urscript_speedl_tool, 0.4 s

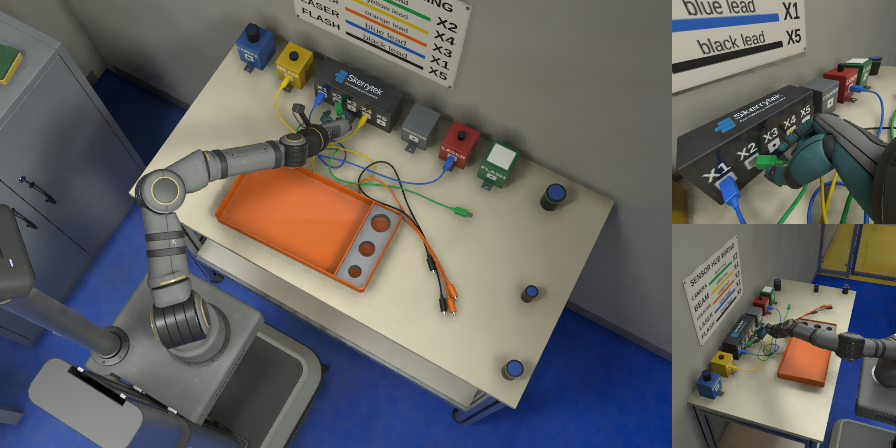R -51 1551 847, -7 61 79, 99 11 0, 15, tips 12 20 104, 13 59 105, 5 37 62. Base. Camera 1619, -3 94 34, 100 3 0

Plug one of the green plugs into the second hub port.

speedl(in_tool([0.000, 0.014, 0.006, 0.12, 0.01, -0.06]), a=5)
rq_move(209)
set_thumb([0.000, 0.000, 0.000])
set_index([0.000, 0.000, 0.000])
set_middle([0.000, 0.000, 0.000])
set_base([0.000, 0.000, 0.000])
